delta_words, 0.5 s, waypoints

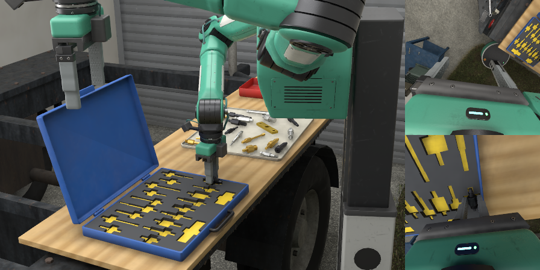R 0 786 1644, -1 100 0, 46 0 89, 23. L -192 277 916, 0 100 0, 15 0 99, 110. Base. Camera 827, -1 37 93, 100 4 0

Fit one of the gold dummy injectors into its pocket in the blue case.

R right 0 open 15 L right 0 tipaway 0 B500500500
